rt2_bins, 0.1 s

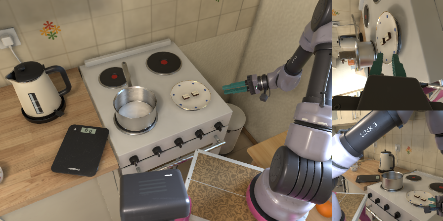R 678 132 83, -15 89 -44, 7 -43 -90, 18. Camera -194 148 897, 62 18 -76, 32 -95 3

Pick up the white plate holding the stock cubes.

0 128 130 125 128 128 128 198
